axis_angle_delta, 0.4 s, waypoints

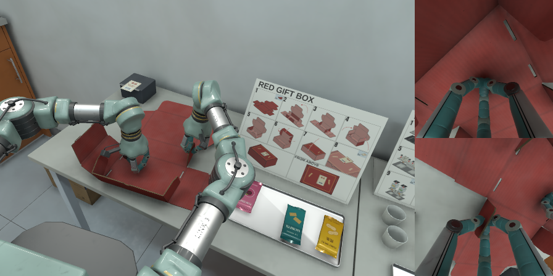R 636 -124 65, -2 17 -98, 4 98 17, 0, tips 0 -8 146, 6 5 144, -4 5 145. L 533 36 17, 0 0 -100, 18 98 0, 0, tips 0 6 146, 5 -2 146, -5 -2 146. Base. Camera -19 -334 746, 72 17 -67, 28 -96 6

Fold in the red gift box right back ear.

right position: -3.6 0.5 0.8; rotation: -0.02 -1.00 -0.01 11.5; gripper: 4.0; thumb: 0.0 3.0 -2.3; index: -3.1 -2.0 -3.1; middle: 3.2 -2.2 -3.4
left position: -0.1 0.1 -1.6; rotation: 0.62 0.79 0.01 0.6; gripper: 4.9; thumb: 0.0 -3.1 -2.3; index: -3.7 2.1 -3.7; middle: 3.7 2.1 -3.8
base: 0.0 0.0 0.0
